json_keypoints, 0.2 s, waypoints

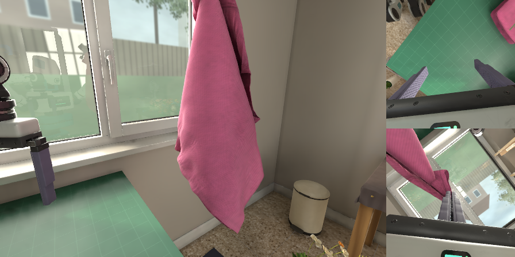R 510 -26 1432, 66 71 -27, -36 61 71, 3. L 491 371 978, 0 0 -100, 0 100 0, 128. Base. Head 0 15. Camera 164 -1 1214, 97 0 -26, 0 -100 0
{"right": {"points": [431.0, -110.6, 1464.1, 513.8, -32.8, 1423.9, 505.7, -19.1, 1440.0]}, "left": {"points": [491.1, 371.2, 1097.6, 491.0, 445.3, 977.7, 490.5, 297.3, 977.5]}, "base": [0.0, 0.0, 0.000], "head": [-0.001, 0.261]}

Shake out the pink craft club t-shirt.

{"right": {"points": [431.0, -109.1, 1464.2, 513.4, -30.7, 1424.8, 506.3, -18.6, 1439.0]}, "left": {"points": [489.9, 372.6, 1097.6, 490.1, 446.5, 977.5, 489.8, 298.5, 977.7]}, "base": [0.0, 0.0, -0.027]}
